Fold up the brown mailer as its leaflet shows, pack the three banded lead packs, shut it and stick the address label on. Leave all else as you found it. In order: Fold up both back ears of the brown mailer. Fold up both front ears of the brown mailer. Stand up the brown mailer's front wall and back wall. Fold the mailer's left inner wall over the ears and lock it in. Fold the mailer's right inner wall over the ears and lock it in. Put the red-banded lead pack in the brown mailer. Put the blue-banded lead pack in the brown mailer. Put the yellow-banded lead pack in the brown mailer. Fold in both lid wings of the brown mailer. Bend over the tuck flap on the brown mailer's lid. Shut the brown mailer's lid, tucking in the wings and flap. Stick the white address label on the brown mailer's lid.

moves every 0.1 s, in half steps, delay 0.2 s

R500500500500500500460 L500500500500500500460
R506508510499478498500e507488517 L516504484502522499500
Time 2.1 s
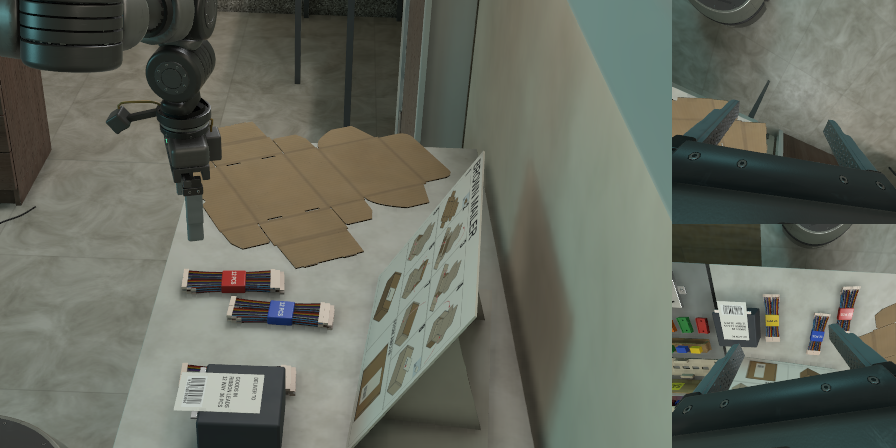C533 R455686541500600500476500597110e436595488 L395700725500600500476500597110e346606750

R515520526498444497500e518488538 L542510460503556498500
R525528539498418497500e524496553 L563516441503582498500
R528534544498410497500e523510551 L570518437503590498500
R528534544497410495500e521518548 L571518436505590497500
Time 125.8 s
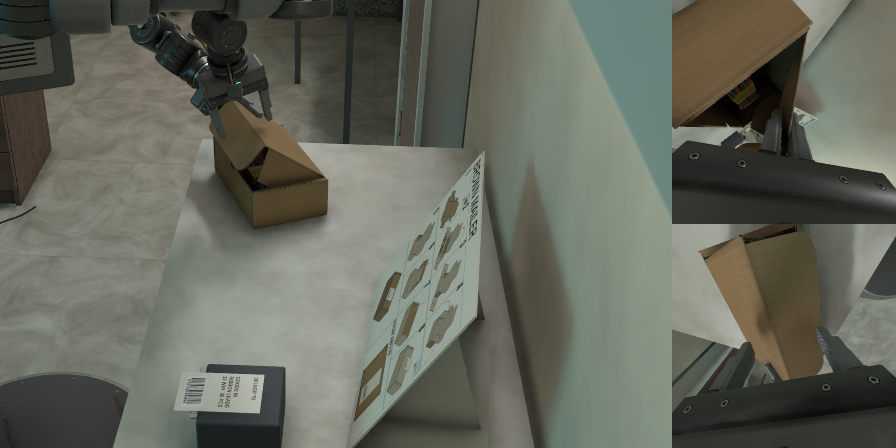C533 R465716664516596523410524463082e490627605 L469722683573535442556420522008e381669766

R501516497
hold
L500500500497500499522
hold
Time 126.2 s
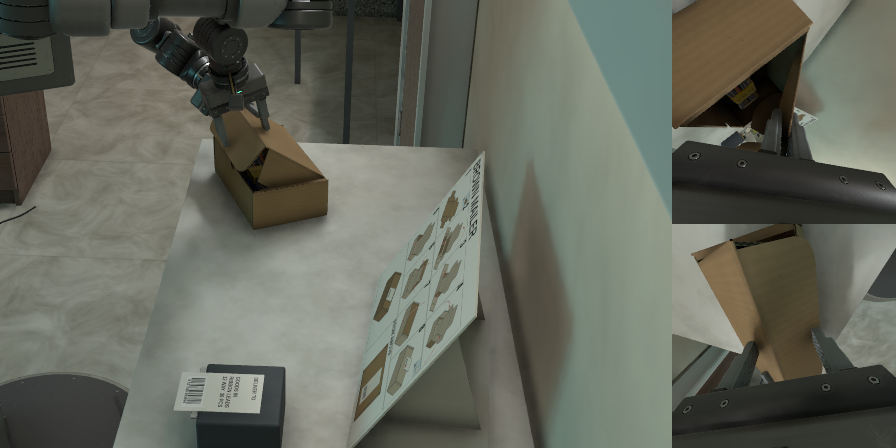C533 R465720663516596523411524462070e490630604 L469722683573535442556420522008e381669766

hold
hold
L500498500500500500514
L497502499501498497500
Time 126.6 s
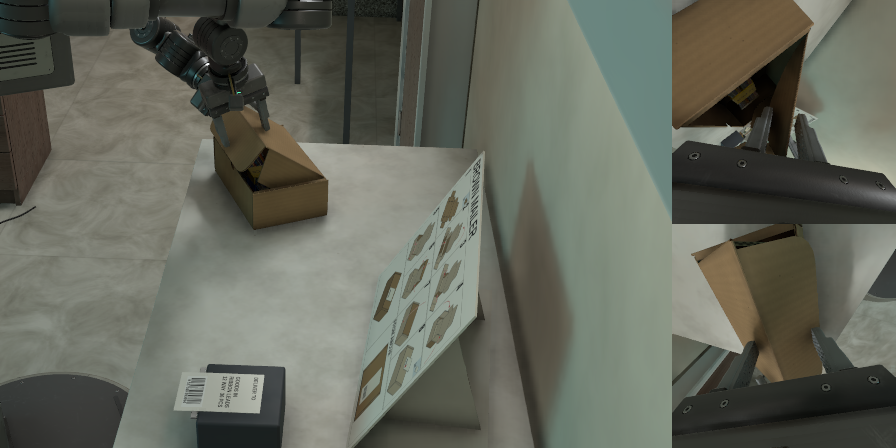C533 R465720663516596523411524462070e490630604 L469722683573535441556420522030e381670766

L491508501501496497500
L485510513
L480504530
L478502545
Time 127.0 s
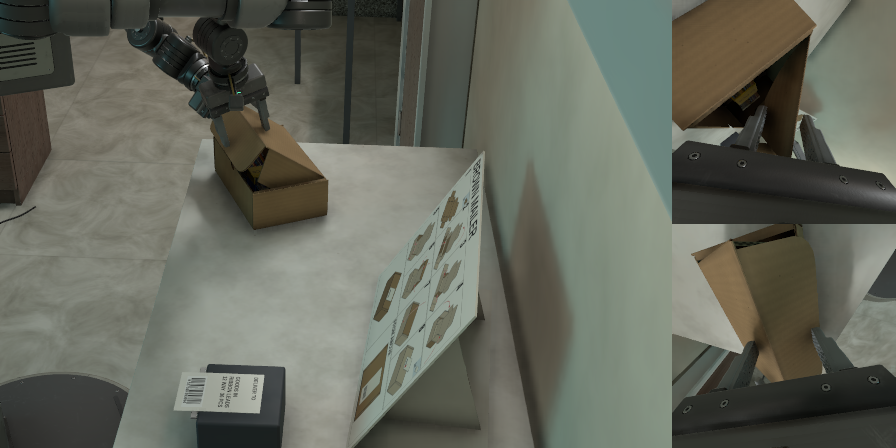C533 R465720663516596523411524462070e490630604 L468723683575534443554419523044e380671766

L475502553
L474500559
L474500559
L484500540
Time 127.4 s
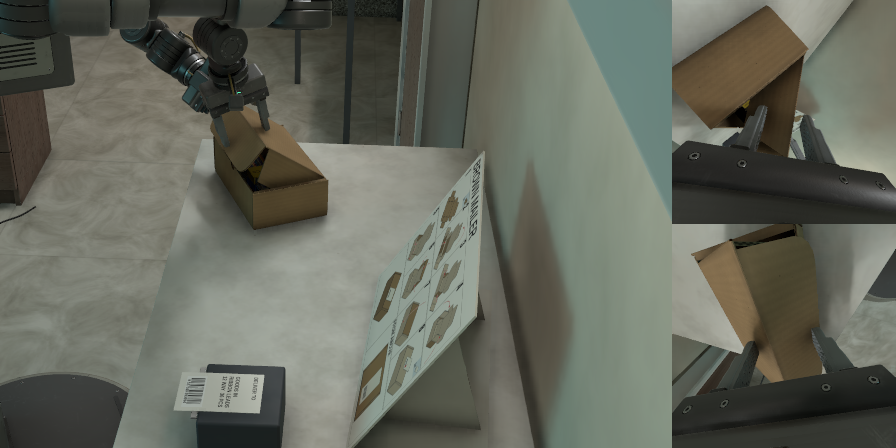C533 R465720663516596523411524462070e490630604 L463723692575534443554419523044e374669770

hold
hold
hold
hold
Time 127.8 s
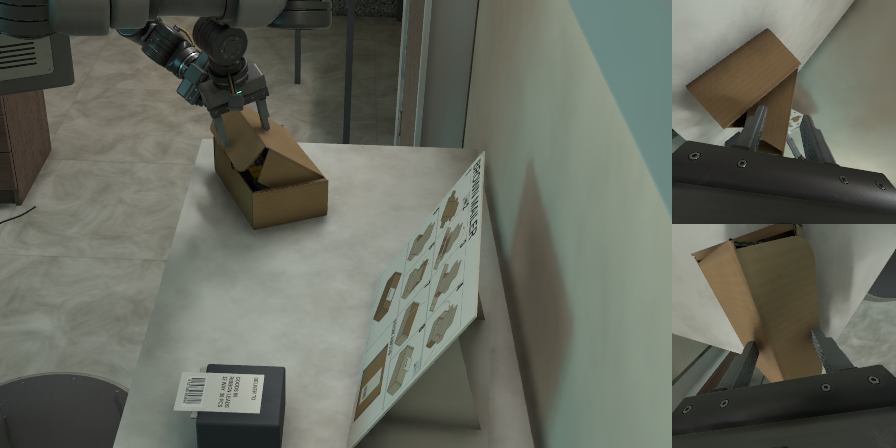C533 R465720663517596523411524462070e490631604 L461723699575534443554419523044e368666773

hold
R502506503501500497500 L495496512518516494460
R506512506503500494497 L489492525533532490460e517444525
R508516507504500491500 L488488535544542488460
R511518507506500490494 L487490533546544487471
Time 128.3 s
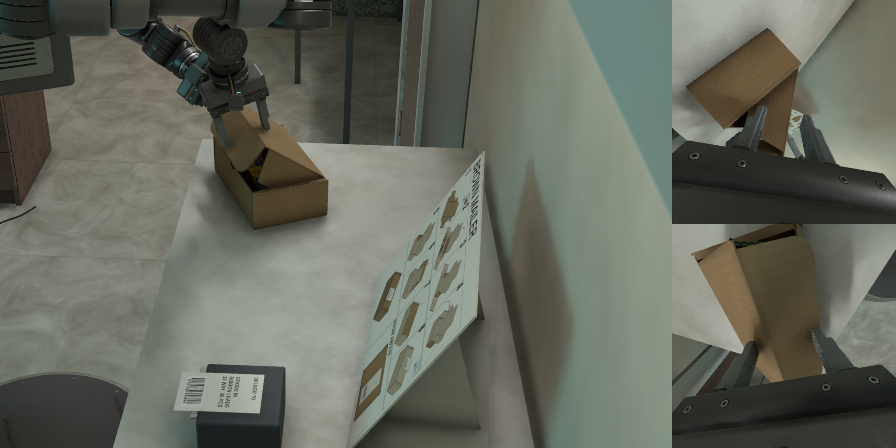C533 R465720663517596523411525462070e490631605 L460723699573535442554418519043e369664774

R510518506505500488500 L488492528546546487500
R511520503505500488500 L488494523546546487500
R508520502504500491500 L489494518544544488500
R508520502 L487498514544544488500
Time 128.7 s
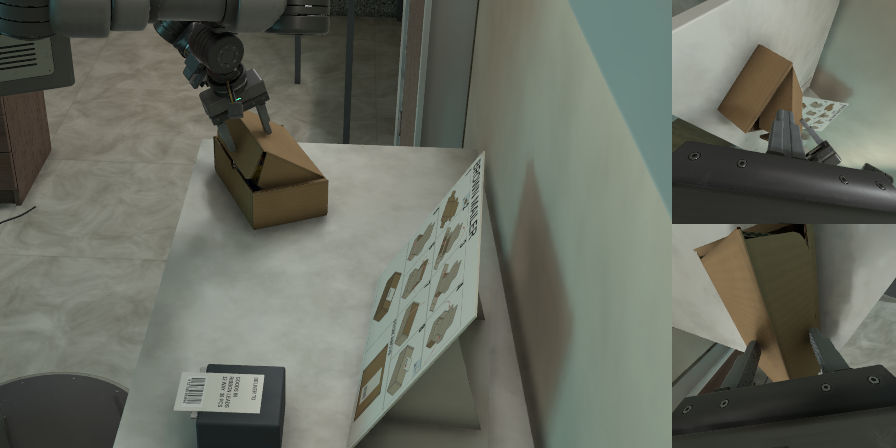C533 R467723665524594526413532463064e489634606 L458721705559548435546414478000e373651779

R505520501 L490498510544544488500
R503518501499500503503 L492498509542540489500
R502512499 L495498507528526493500
hold
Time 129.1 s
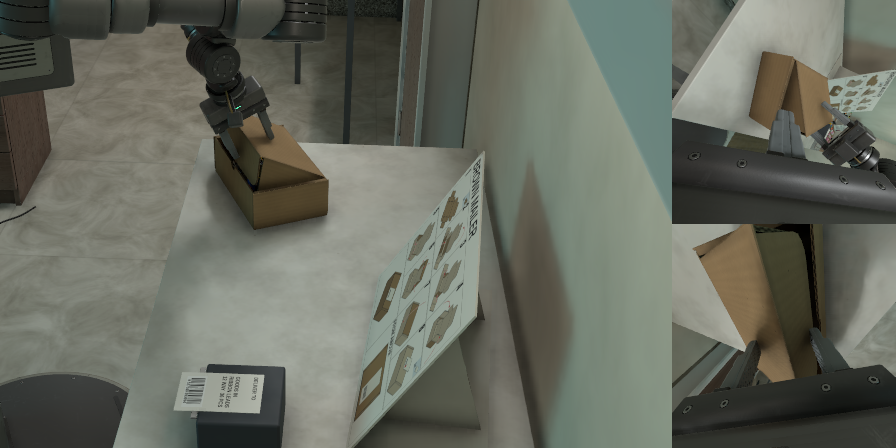C533 R468727665528592527414537464064e488637606 L455720709544563436526423442000e379641780

R499504498498500501497
hold
hold
hold
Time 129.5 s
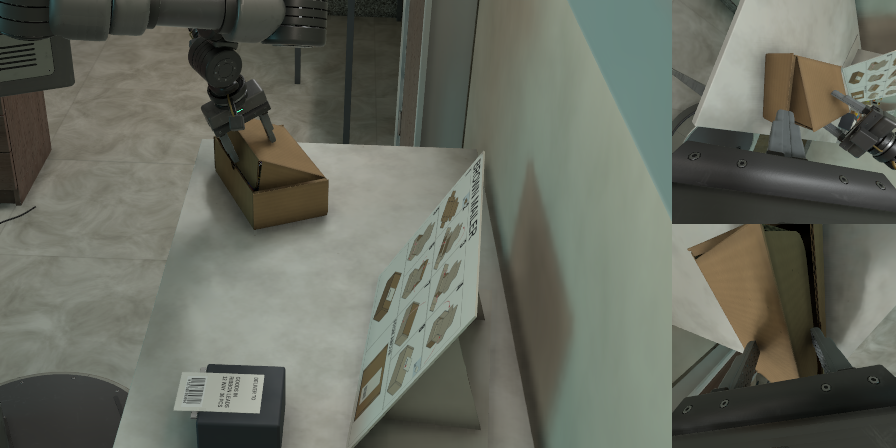C533 R468728665527592527414536464068e488638606 L455720710539570440516430430000e382637779

hold
hold
R496504498495500512500
R491506496491500521527e506492487
R481510490491500521500
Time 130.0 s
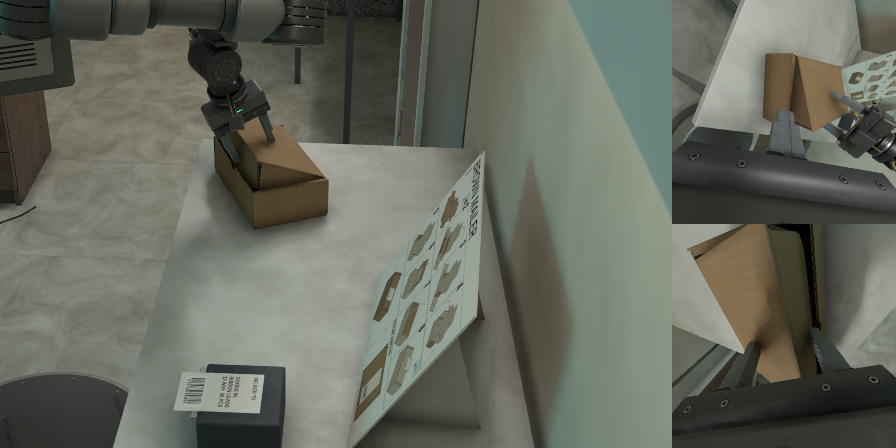C533 R468728665527593527414536463065e488638606 L455720710539570440516430430000e382637779

R472514488493500516500
R475518489495500512500
R485520495
R494522497497500506500
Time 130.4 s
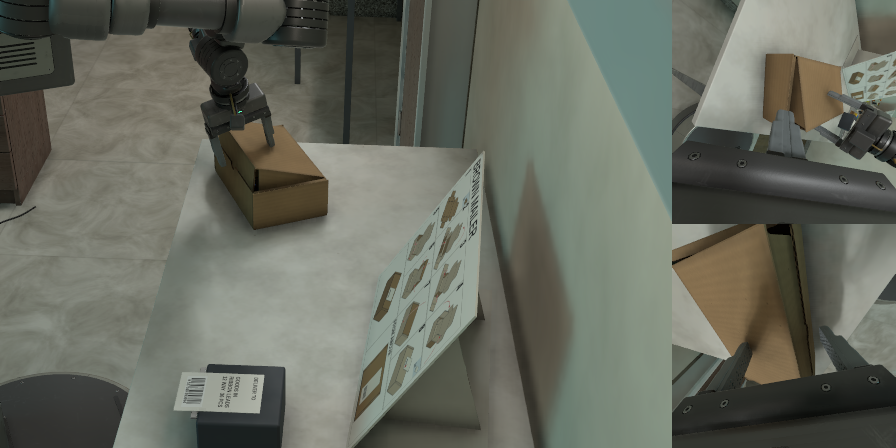C533 R464730664516596522410523462093e489638605 L455720710539570440516430430000e382637779

R496520498497500506500
R496516498497500506500
R497516499499500505500
R499516498
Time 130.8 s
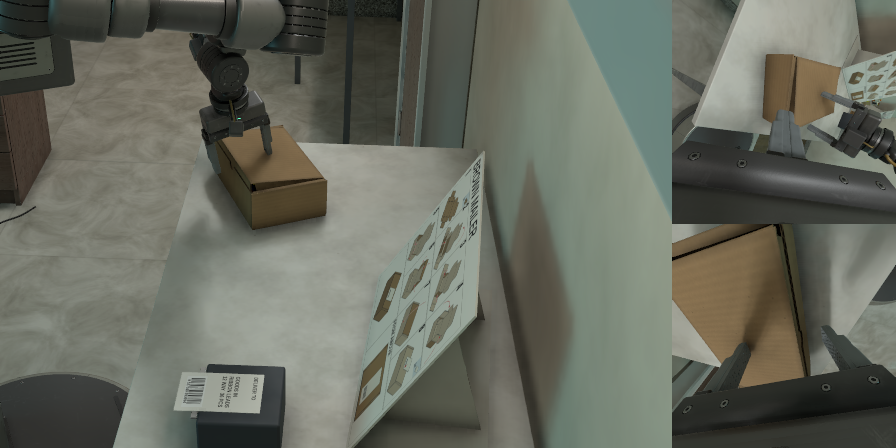C533 R463734663512597521410519461092e488641604 L455720710539570440516430430000e382637779

R499514498
hold
hold
hold
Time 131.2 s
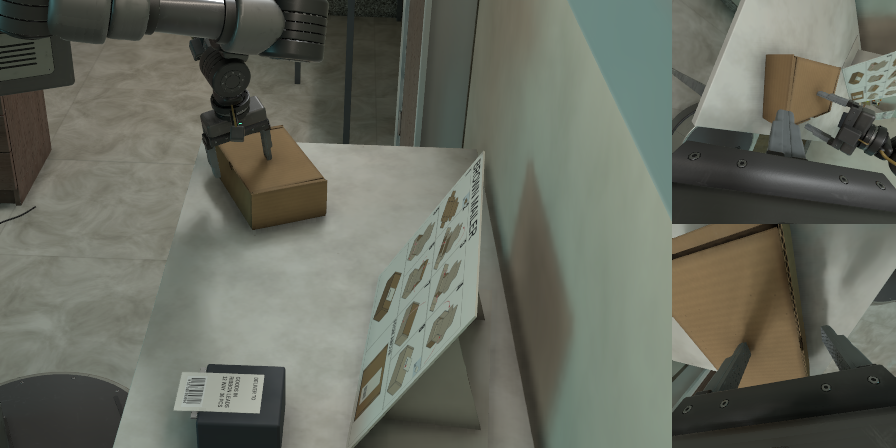C533 R463736663510597520409518461092e488643603 L455720710539570440516430430000e382637779

R510460490501500497460
R523422473505498493460
R539420443511486482460e532436431
R546452411514474476460
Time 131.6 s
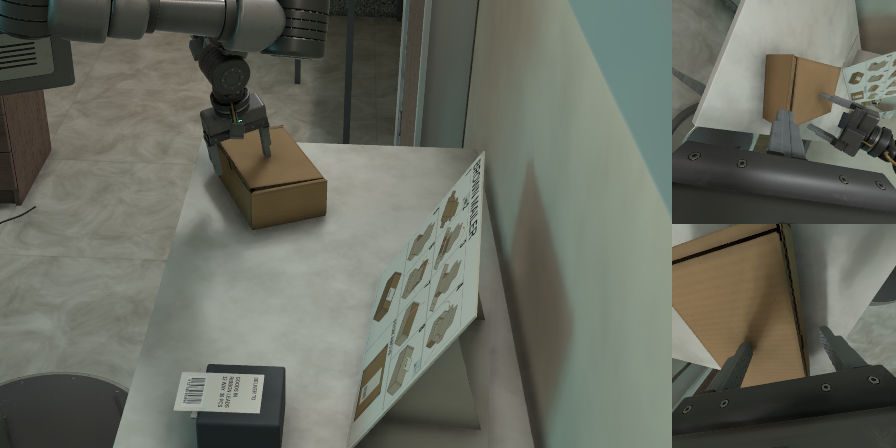C533 R464731662512597521410520461080e488641603 L455720710539569440516430430000e382637779

R552476389516468472472
R555484383516468472500 L501500497
R554486381517468474500
R552486382517468474500
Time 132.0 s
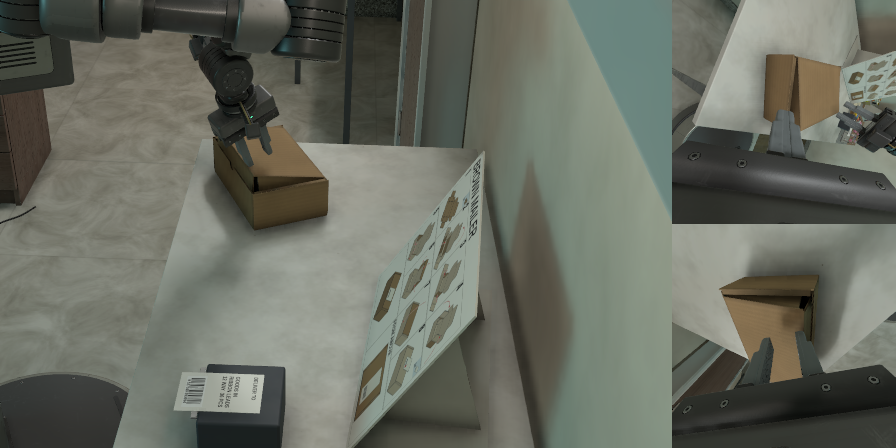C533 R473722645523592533422537450030e494633582 L455720710539569440516430430000e382637779

R550486383516468472500e416528251
R549484381516468472500e390510273
R548484382518466471500e375494304
R541484379518468471500e374476337 L504500495501500502500
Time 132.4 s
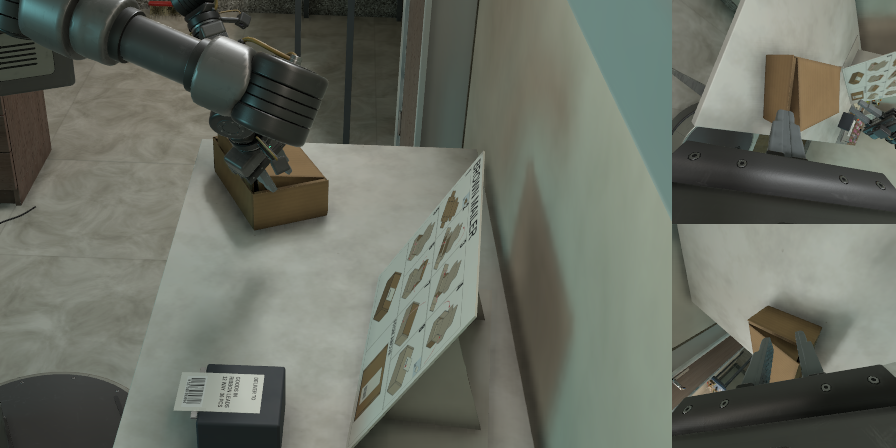C533 R483720621530583548442555440030e486639536 L455720709539570440516430430000e382637779

R516492380518482471500 L524498465507500508500
R490498379518500476500 L550492430515500514500e601476455
R462508381518514478500 L564488407520498519500
R446512383519520480500 L569486403521498520500
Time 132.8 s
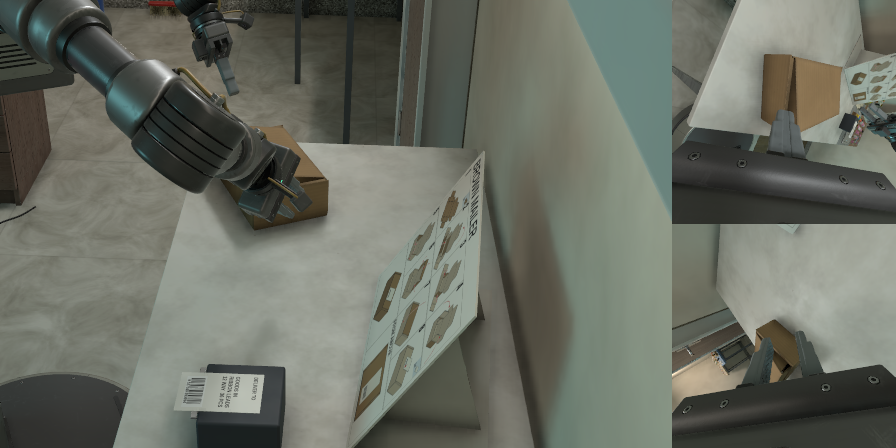C533 R488717598535571561464571439030e462636503 L458720706537572441518433428000e385637778

R436514389518524483500 L566488406521498520500
R433512391518526483500 L564488410521498520500
R431512392517526481500 L564488410520498519500
R434512393515524482500 L562486411520498519500e602464369
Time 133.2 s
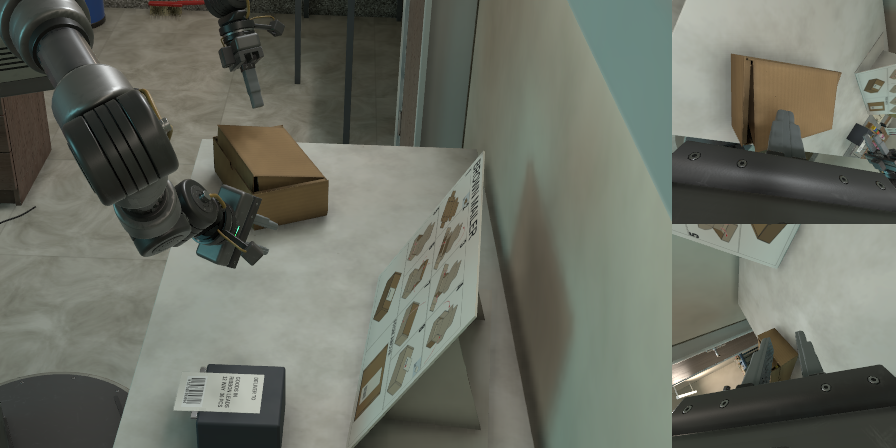C533 R478719575552558563466582453030e445632490 L471718686527584453527447420000e411631762

R450510421511518487500 L546490432515498514500e568470398
R467508450509512492500 L529492458509498508500
R475508473507508496500 L516500479506498506500
R478504478505508497500 L514494485504500502500
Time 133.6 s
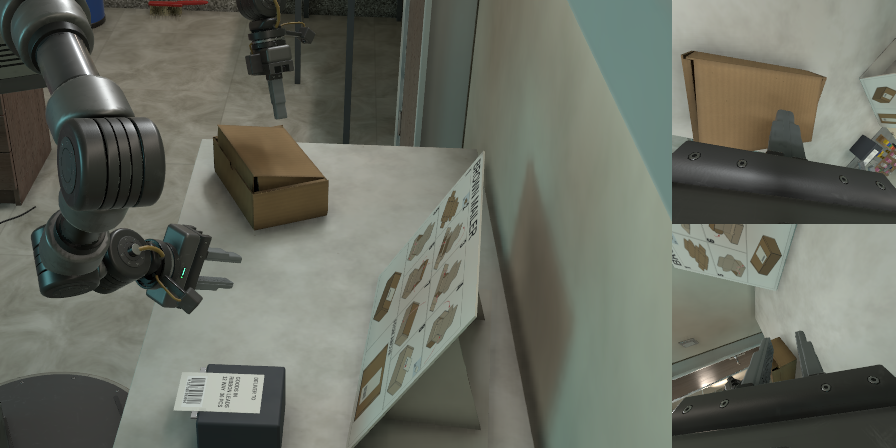C533 R467721556567546558469588465030e442637490 L481715671517592464534460415000e430624739

R479504475504508495500 L515498482505500504500
R480506470506506494500e488530503 L515496478505500504500
R482506469506506494500e473520493 L516496475505500504500
R482506469504508495500e459512485 L511498482504500502500
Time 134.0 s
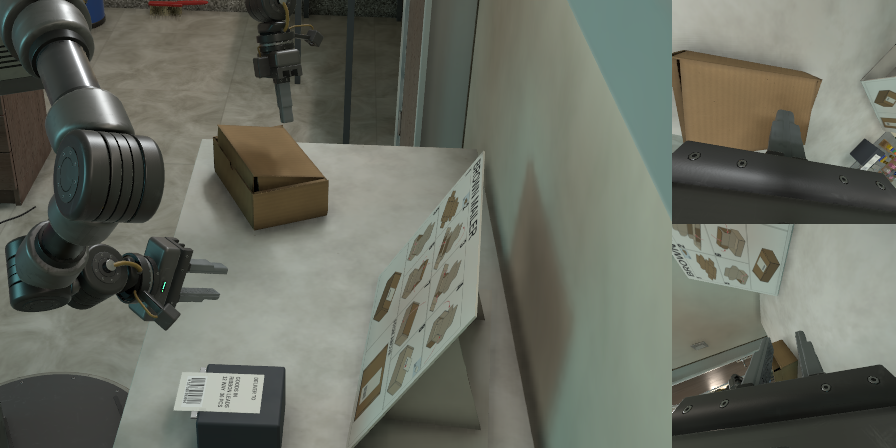C533 R462721551571542557470591470030e441643490 L484715667515593466535463414000e434623731

R479502471504508495500e452506481
R479502471504506495500e448504482
R480502470504506495500e449504483
R480504470504508495500e450506485
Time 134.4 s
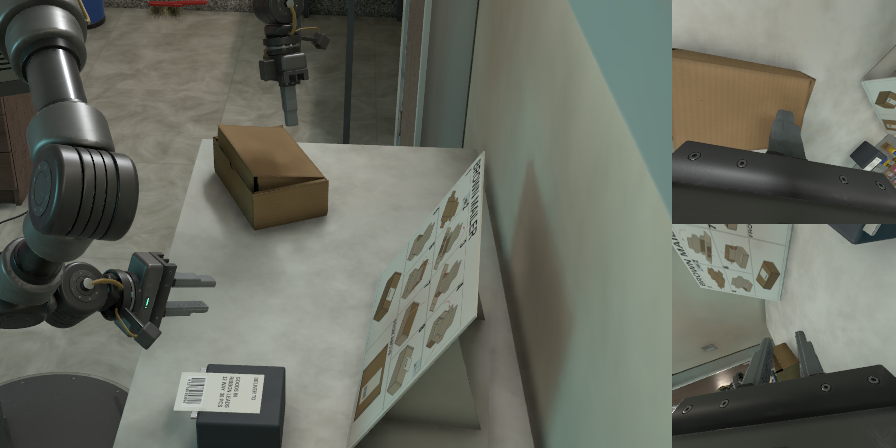C533 R459722544575538555472593474030e434645488 L486714664513594469536466413000e436623726

R481504467504508495500e451506487
R481502467504508495500e447508489
R473504458506510494500e430508487
R463506440508514491500e402512487
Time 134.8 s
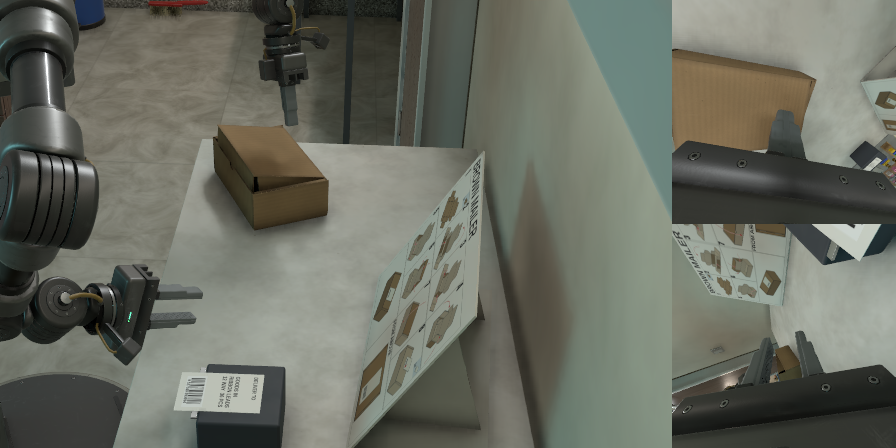C533 R455723538578534552474594478030e424646485 L486714664513594469536466413000e436623726

R453508423512516489500e379516491
R452512405513520483500e352532504
R455522394517522477500e334556529
R475534401518516471500e342594559
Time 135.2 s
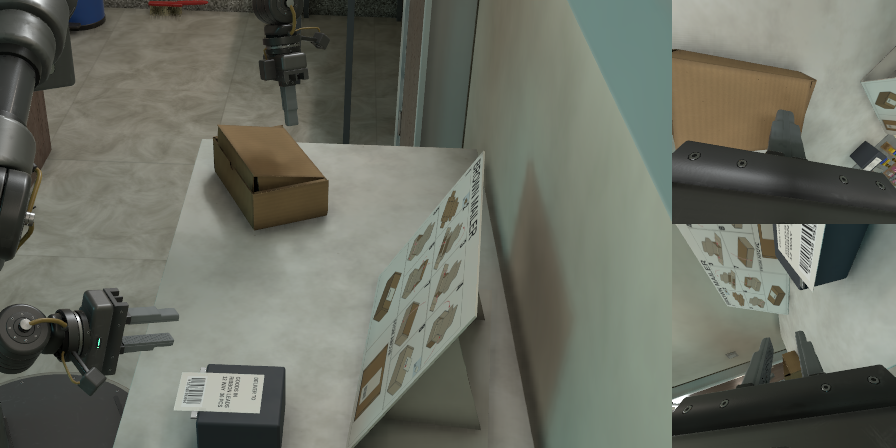C533 R448724526585525547478597487030e406649483 L486714664513594468536466413000e436623726

R503544422516508468500e375632591
R518540451511504475500e425620590
R513526479
R507508496
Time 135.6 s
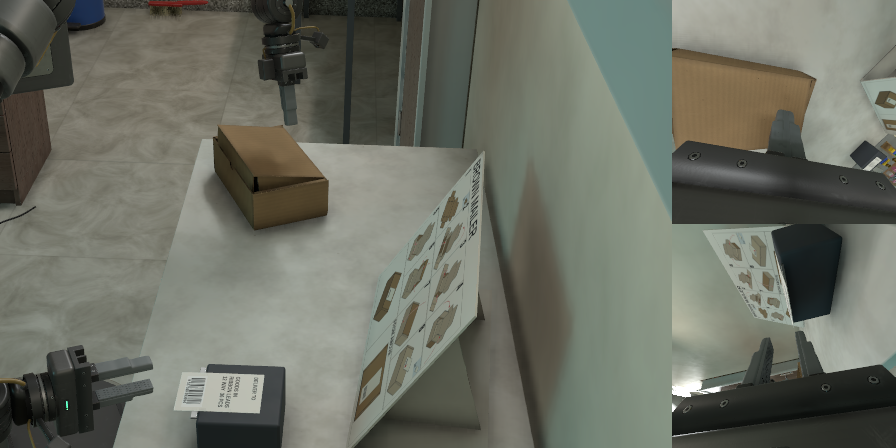C533 R444731508591503541497600499030e377665493 L486714664513594469536466413000e436623726

hold
R501500502
R500496507499500503500
R497478527495500512500
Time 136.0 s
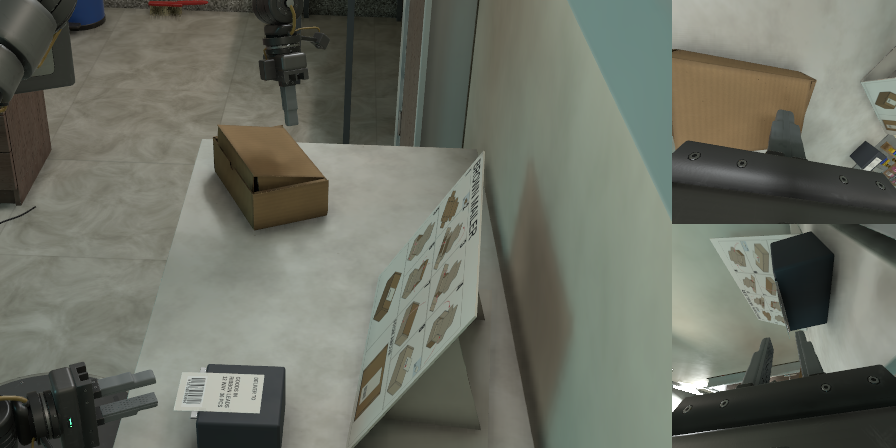C533 R445733506592501540499600500030e373674500 L486714664513594468536466413000e436623726

R490462547490500522500
R490456566486498529470
R512466585484488528500
R540474606482478524500
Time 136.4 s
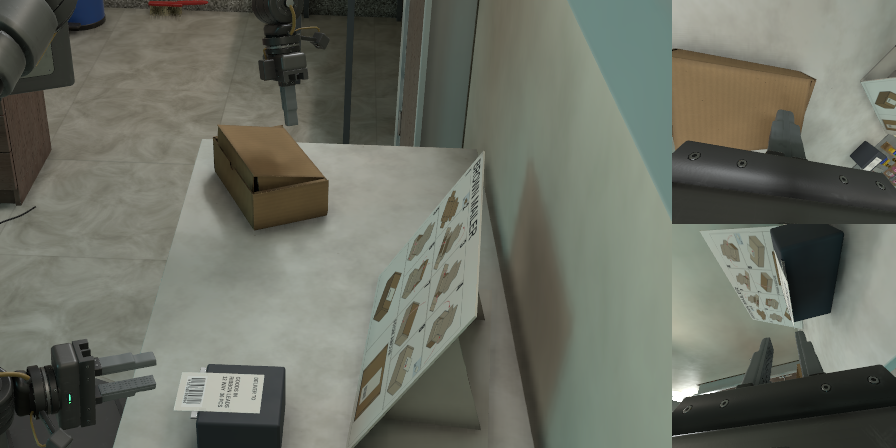C533 R444728512591511540490599496030e377662491 L486714664513594469536466413000e436623726

R563482616483472519500e646446476
R568486618484472516500e656462493
R571488616484472516500e660470509 L500500500
R569488612484472516500e643464516
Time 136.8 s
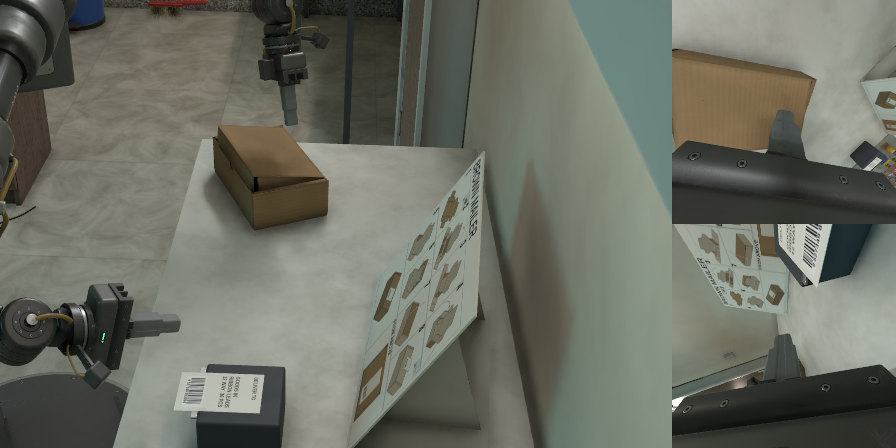C533 R452724532582530549475595482000e399645482 L486714664513594469536466413000e436623726

R570486610484474516500e613462520
R569486612484474516500
R568486611485474518500
R568486611487474517500
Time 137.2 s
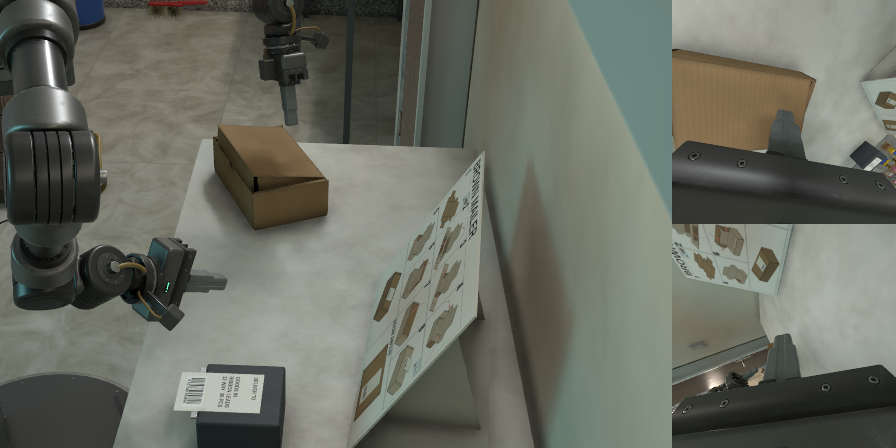C533 R466721555568545558469589467000e427639484 L486714664513594469536466413000e436623726

R569486612485474518500
R568486611484474516500
R566486603486476515500
R562488596486478515500
